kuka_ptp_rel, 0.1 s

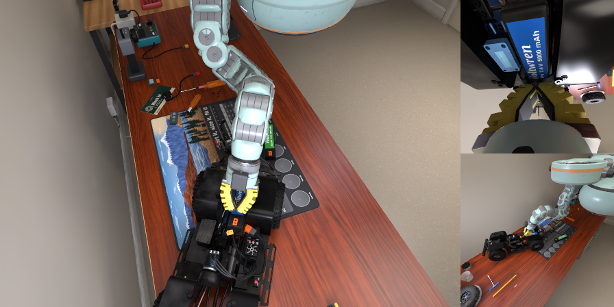R joints -65 13 -27 22 -61 -32 4, 339 472 145, 33 40 -86, -86 50 -9, 0. Torso joints 567. Camera 423 814 792, -14 -60 -79, -95 30 -6

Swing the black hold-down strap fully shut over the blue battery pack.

PTP_REL {A1 -0.05, A2 -0.17, A3 0.04, A4 -0.04, A5 0.05, A6 0.19, A7 0.22}
GRIP(0.5)
